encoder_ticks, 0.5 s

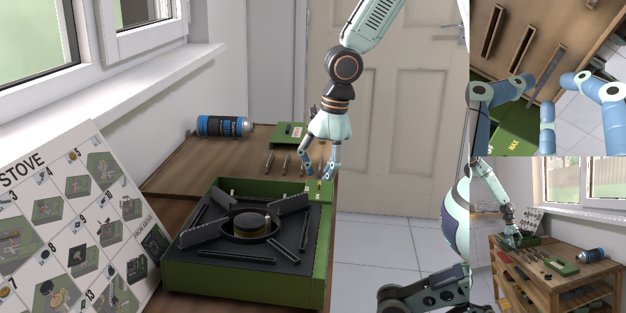R joints -8 3 136 -4 22 -169, 329 46 66, 14 2 -99, -99 0 -14, 31, tips 0 -24 146, 20 12 146, -21 12 147. Torso joints 167. Base. Camera 293 1041 497, 22 -90 -37, -97 -22 -3
1960,2087,3593,1999,2296,130,31,0,-24,146,20,12,146,-21,12,147,167,0,0,2048

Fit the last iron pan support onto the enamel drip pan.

1961,2109,3592,1992,2275,137,22,0,-20,146,16,10,146,-16,9,147,167,0,0,2048
